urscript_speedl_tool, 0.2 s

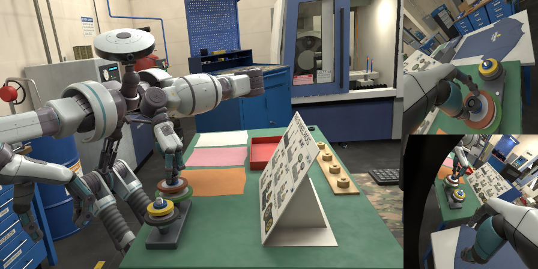R -327 320 581, -1 100 -1, 80 1 60, 58, tips 21 18 154, 30 97 155, 6 97 155. L -142 405 980, 0 100 0, -53 -1 85, 8, tips -1 -37 153, 45 -75 155, 9 -55 87. Base. Camera 546, -3 28 96, 99 11 0

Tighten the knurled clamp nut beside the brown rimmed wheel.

speedl(in_tool([0.000, 0.000, 0.000, 0.00, 0.00, 0.00]), a=5) # right
rq_move(129) # right
set_thumb([0.000, 0.000, 0.000]) # right
set_index([0.000, 0.000, 0.000]) # right
set_middle([0.000, 0.000, 0.000]) # right
speedl(in_tool([0.000, 0.000, 0.000, 0.00, 0.00, 0.00]), a=5) # left
rq_move(209) # left
set_thumb([0.071, 0.044, 0.002]) # left
set_index([-0.065, -0.045, 0.002]) # left
set_middle([0.000, 0.000, 0.000]) # left
set_base([0.002, 0.001, 0.00])
